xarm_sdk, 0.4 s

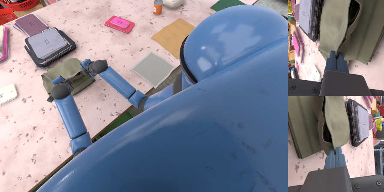R 682 -77 157, 78 27 -56, 58 2 82, 3. L 684 59 150, 79 -8 -61, -61 -3 -79, 6. Base. Head -43 66. Camera 74 -41 778, 30 -28 -91, -68 -73 0
right.set_servo_cartesian([681.9, -77.0, 156.6, 124.3, -8.3, 103.7])
right.set_gripper_position(26)
left.set_servo_cartesian([684.2, 59.4, 149.7, -127.6, -4.2, -92.4])
left.set_gripper_position(50)
base.move(0.0, 0.0, 0.0)
head.move(-43.1, 66.0)

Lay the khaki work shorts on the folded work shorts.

right.set_servo_cartesian([673.3, -76.8, 142.3, 121.6, -7.8, 104.0])
right.set_gripper_position(0)
left.set_servo_cartesian([676.7, 59.0, 135.2, -125.2, -4.0, -92.6])
left.set_gripper_position(3)
base.move(0.1, 0.0, 0.0)
